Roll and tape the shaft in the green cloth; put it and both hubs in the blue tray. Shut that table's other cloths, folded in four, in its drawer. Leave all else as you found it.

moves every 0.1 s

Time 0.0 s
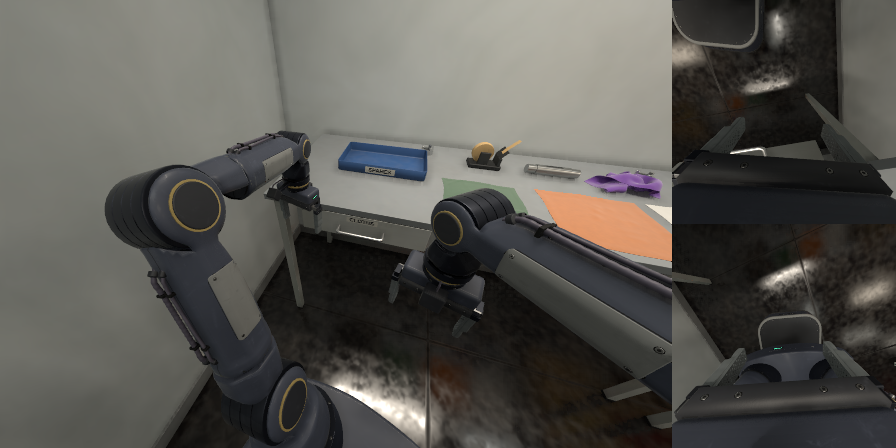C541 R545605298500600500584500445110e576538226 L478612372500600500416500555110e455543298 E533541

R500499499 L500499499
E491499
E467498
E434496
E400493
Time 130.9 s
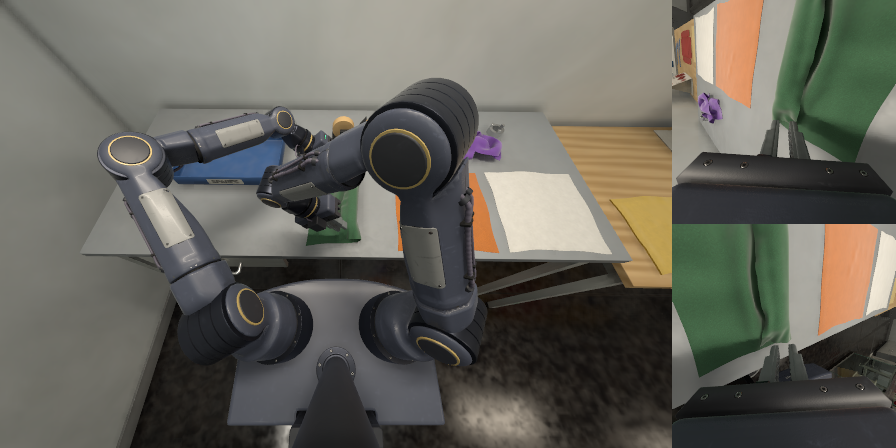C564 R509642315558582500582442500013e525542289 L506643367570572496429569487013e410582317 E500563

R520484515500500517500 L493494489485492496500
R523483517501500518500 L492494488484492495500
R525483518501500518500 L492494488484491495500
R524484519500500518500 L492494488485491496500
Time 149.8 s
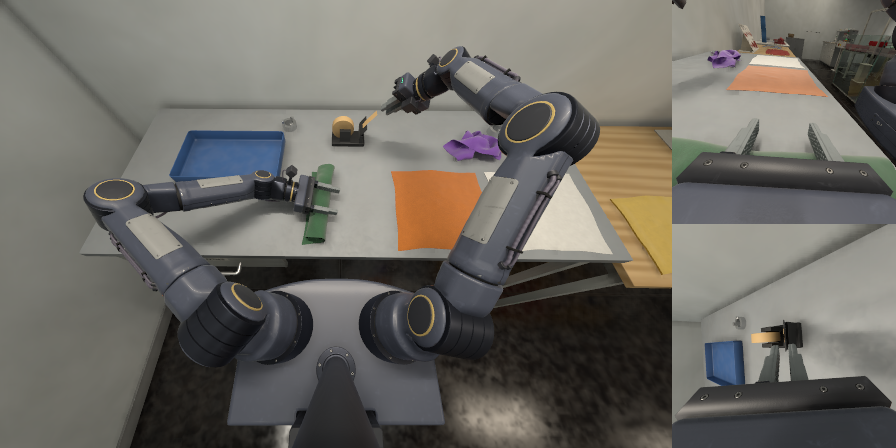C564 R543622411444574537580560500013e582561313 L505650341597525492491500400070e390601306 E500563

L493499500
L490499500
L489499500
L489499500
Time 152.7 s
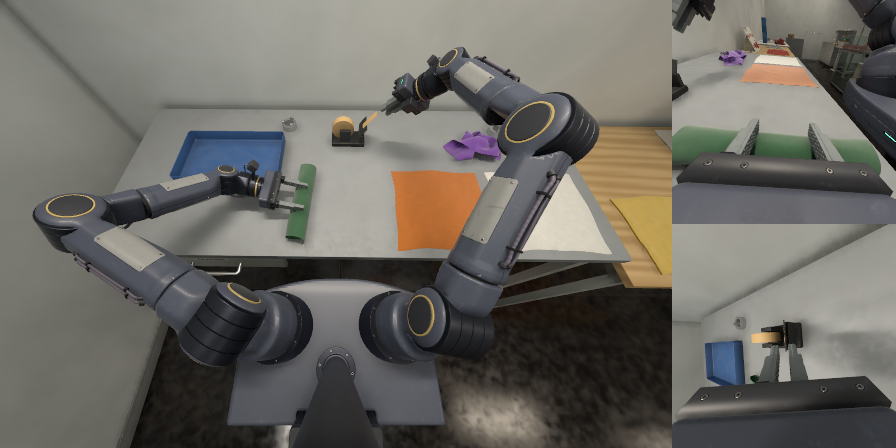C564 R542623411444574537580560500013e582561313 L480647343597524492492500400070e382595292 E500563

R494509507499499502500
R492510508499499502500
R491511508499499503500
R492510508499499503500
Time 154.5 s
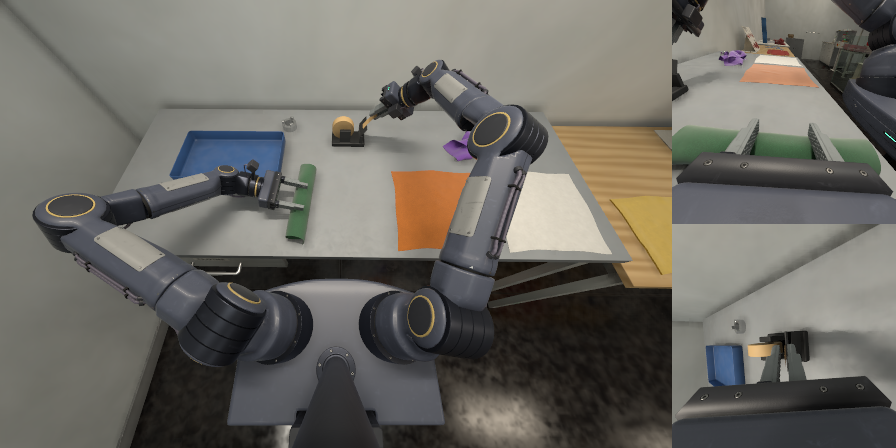C564 R535633418440572534577564500003e578572322 L480647343597524492492500400070e382595292 E500563

hold
hold
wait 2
R498498499
R496496499
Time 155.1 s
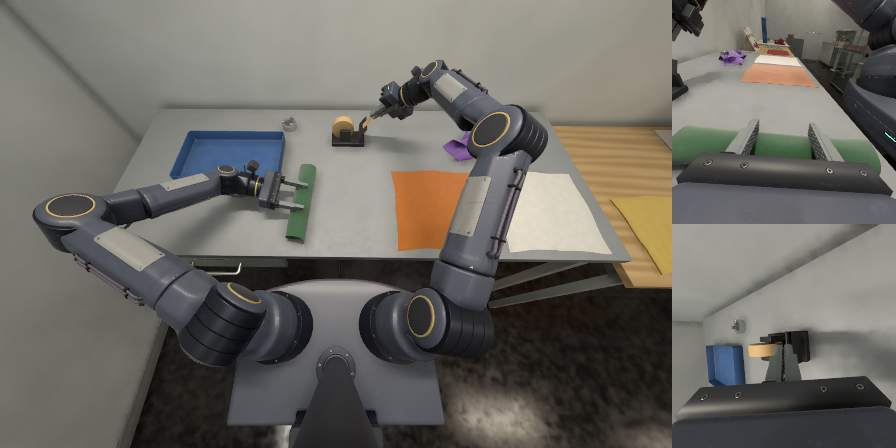C564 R534632418440572534577564500002e578572322 L480647343597524492492500400070e382595292 E500563

R493495499
R493495499
R493494499
R493493499500500501500
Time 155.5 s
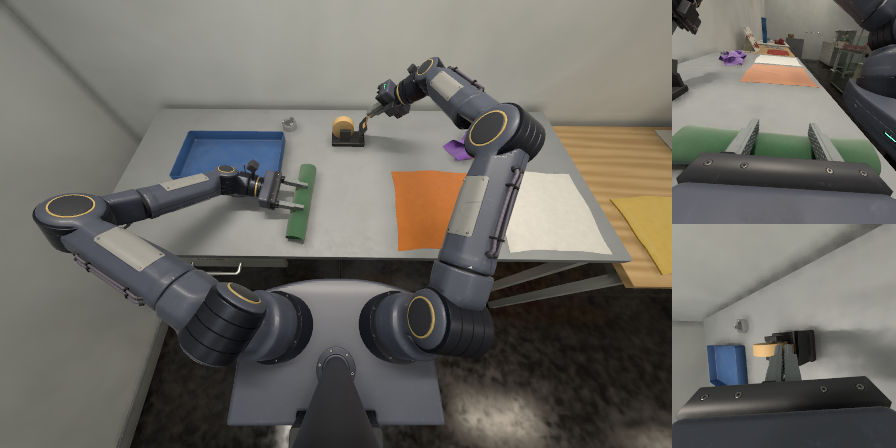C564 R531631418440572534577564500002e576571322 L480647343597524492492500400070e382595292 E500563

R493492499
R494489498
R494488498
R495487498
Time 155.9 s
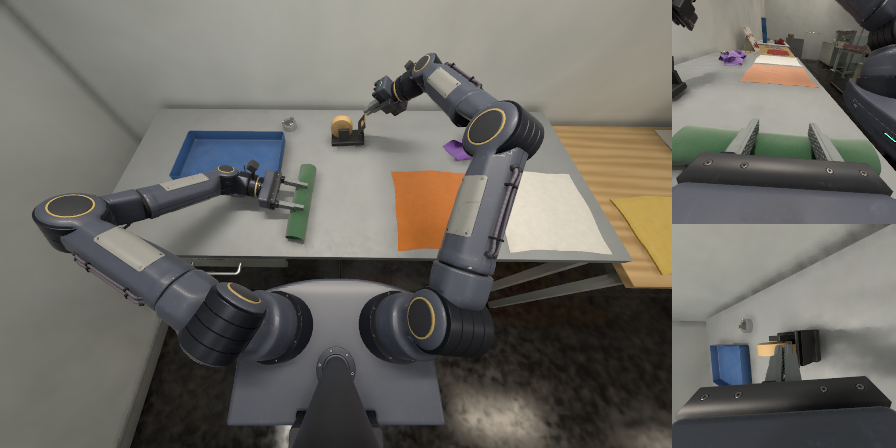C564 R528629418440572534577564500002e575570322 L480647342597524492492500400070e382595292 E500563

R495488498
R496488498
R496489498
R498488499
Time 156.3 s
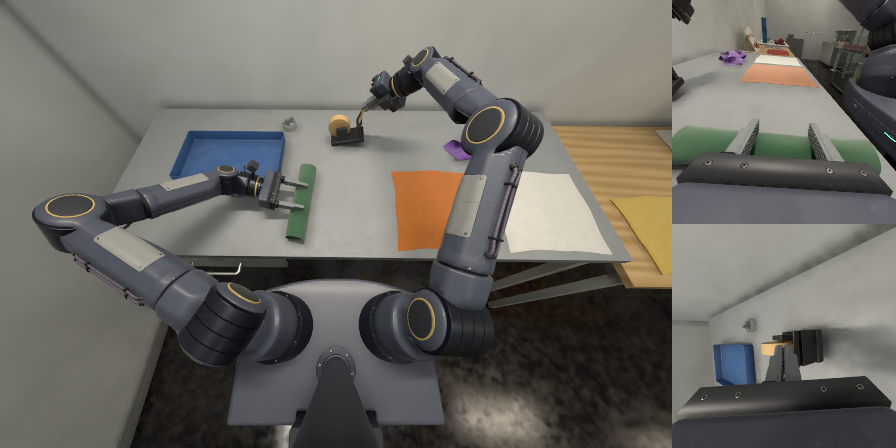C564 R526625418440572534577564500002e573568321 L480647342597524492492500400070e382595292 E500563

R500485499
R503483499
R505483498
R506484498
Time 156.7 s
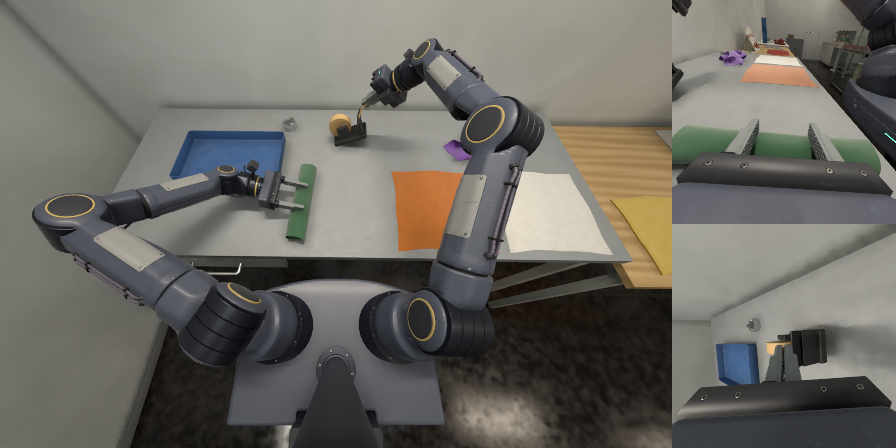C564 R526621418440572534577564500002e573567320 L480647342597524492492500400070e382595292 E500563

hold
R503491499
R503491499
hold
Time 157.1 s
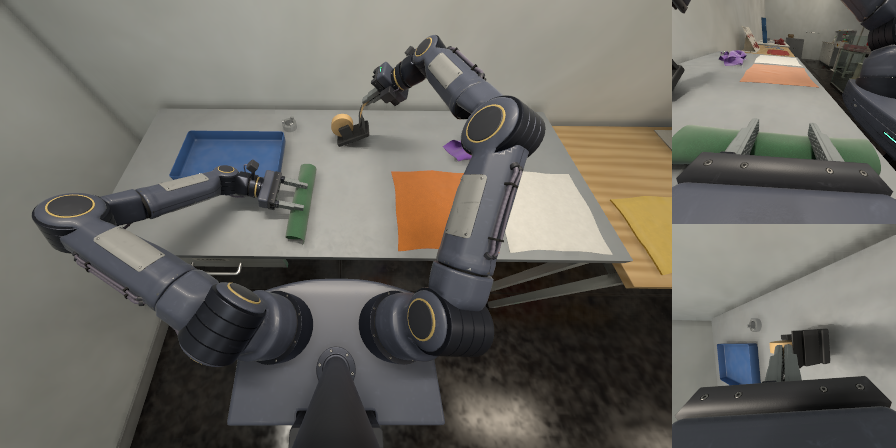C564 R527620418440573534577564500002e573567320 L480647342597524492492500400070e382595292 E500563

hold
hold
hold
hold
R502497498500500499500
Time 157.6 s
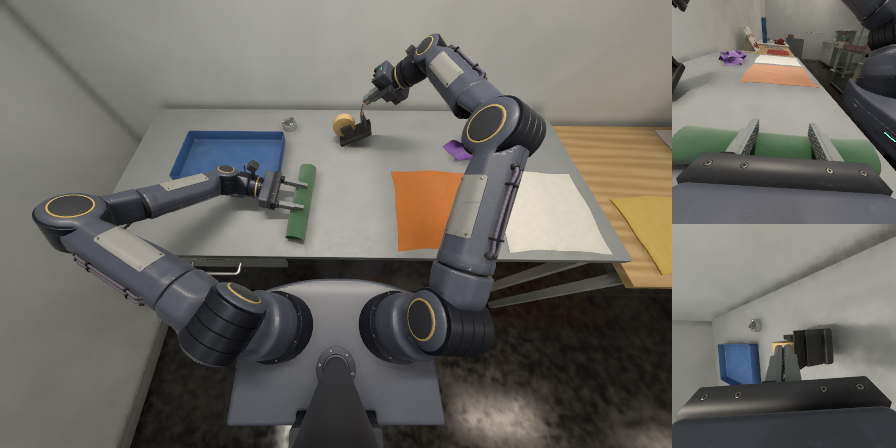C564 R527619418440572534577564500002e573567320 L480647342597524492492500400070e382595292 E500563

R503498498500500498500
R503498498501500496500
R504499498501500494500
R504500498500500493500
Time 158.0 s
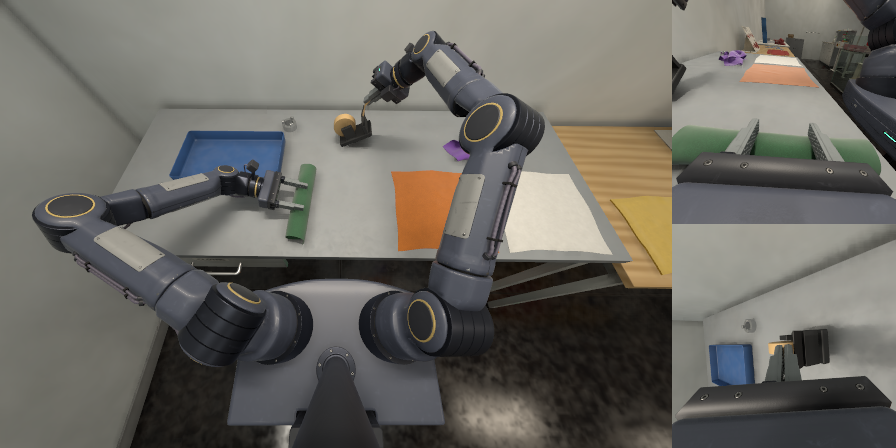C564 R528620418446577534582558500002e571566320 L480647342597524492492500400070e382595292 E500563

R505501498500500493500
R507502498500500493500
R508503498500500493500
R507503498500500492500
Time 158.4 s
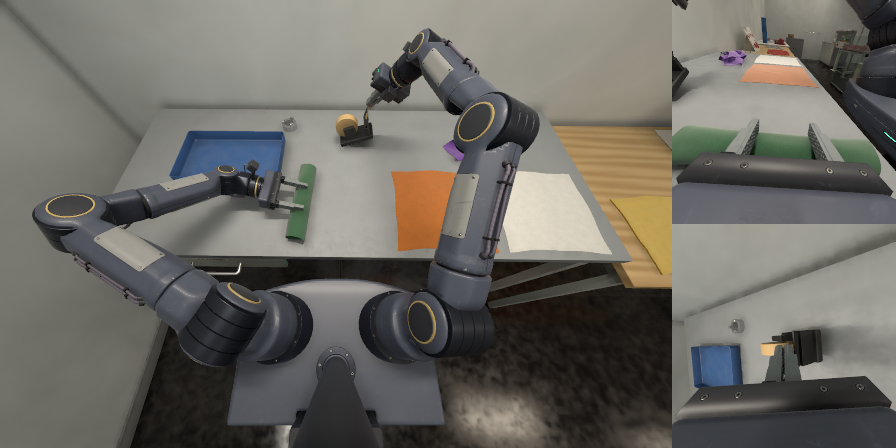C564 R530622418454582534587549500002e568565320 L480647342597524492492500400070e382595292 E500563

R506504498500500492500
R506504498500500492500
R506505498500500493500
R506503498500500493500
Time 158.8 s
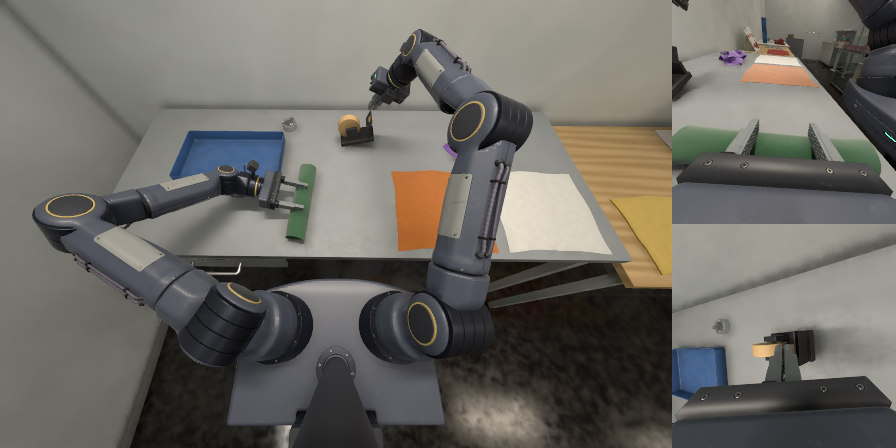C564 R533625418464587534592539500002e565564320 L480647343597524492492500400070e382595292 E500563

R506504498500500492500
R506504498501500492500
R505504498501500492500
R506503498500500493500
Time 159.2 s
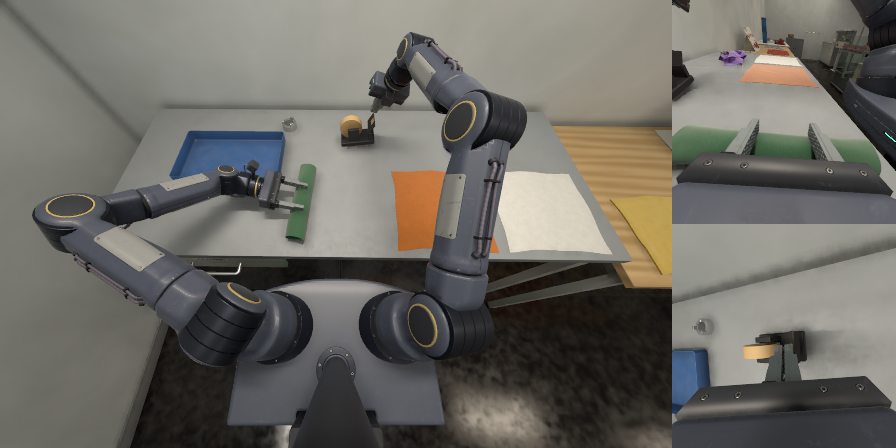C564 R535628418474590534596527500002e562564320 L480647343597524492492500400070e382595292 E500563

R505504498500500493500
R505505498500500492500
R505505498500500492500
R504504499500500493500
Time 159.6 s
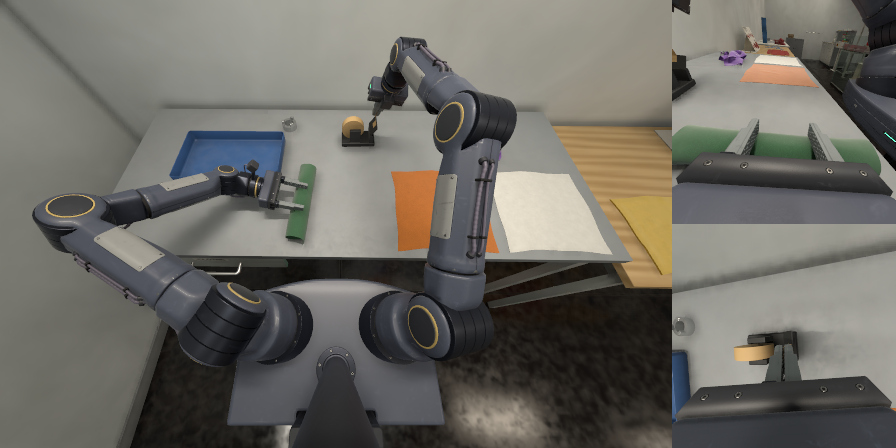C564 R537631418484593534599517500002e559564321 L480647343597524492492500400070e382595292 E500563

R504503499500500494500
R503502499500500495500
R503502498500500496500
R502503498500500497500
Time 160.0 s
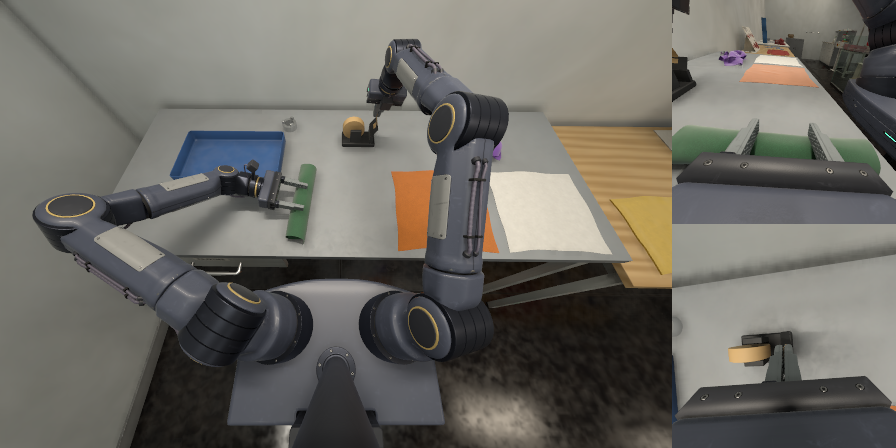C564 R538632418491594534599510500002e556564321 L480648343597524492492500400070e382595292 E500563

hold
hold
hold
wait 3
R499500499500500499500
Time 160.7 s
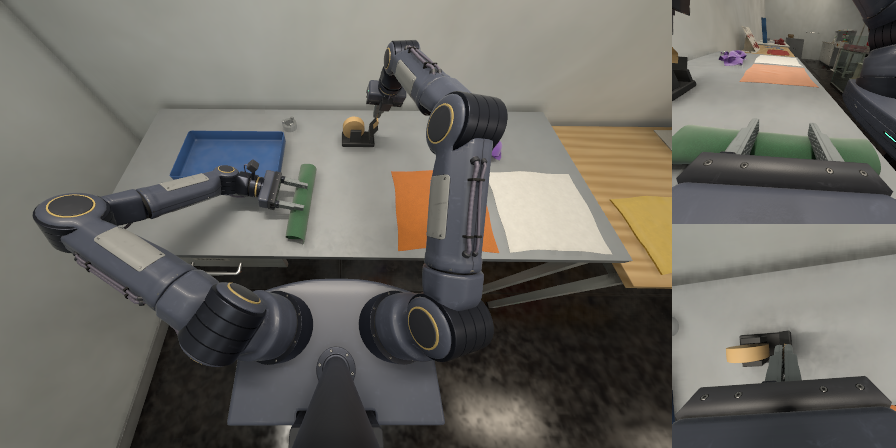C564 R538632418491594534600509500002e556564321 L480647343597524492492500400070e382595292 E500563

R497500499500500497500
R496500499501500495500
R496500499501500495500
R495500499500500495500
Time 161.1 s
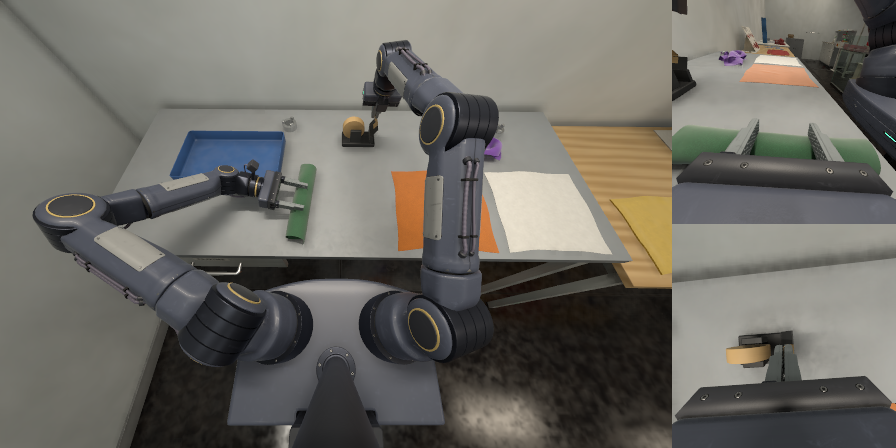C564 R537633418497594534600503500002e553564321 L480647343597524492492500400070e382595292 E500563

R495502499500500495500
R495502499500500494500
R496501499500500495500
R495500499500500495500
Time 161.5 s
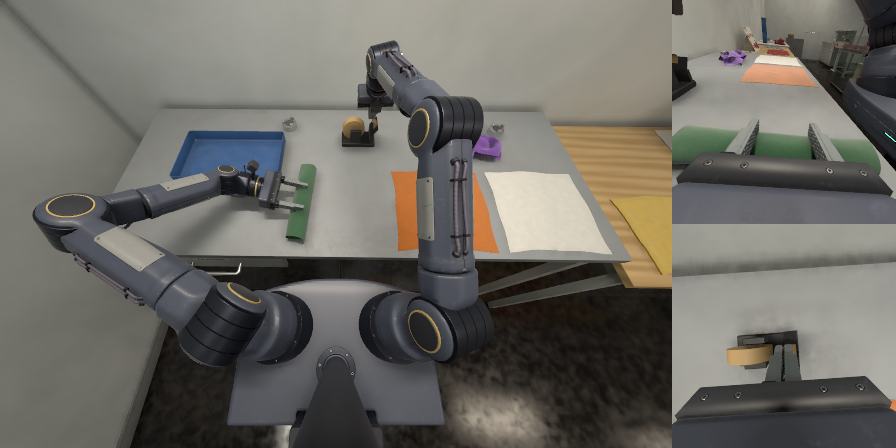C564 R534634418504594534600495500002e548566322 L480647343597524492492500400070e382595292 E500563

R496500499500500495500
R496501499500500495500
R496500498500500495500
R496499498500500496500
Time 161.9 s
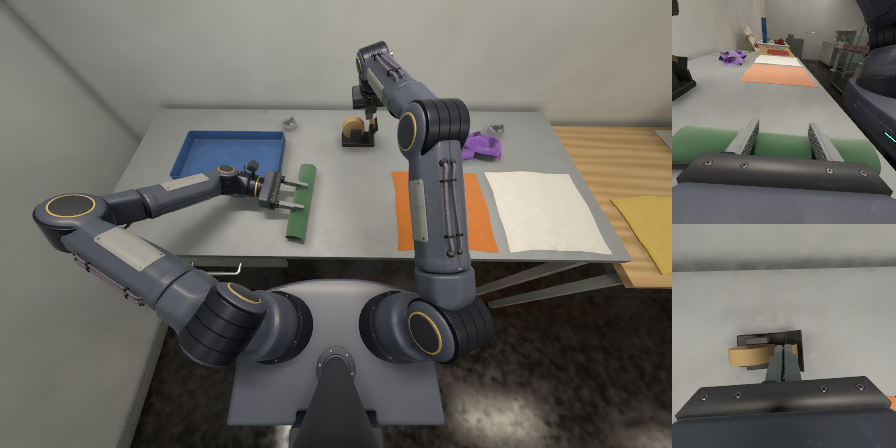C564 R532634418511593534599488500002e544567322 L480647343597524492492500400070e382595292 E500563

R497499499500500497500
R497500499
R497501499
R497500499
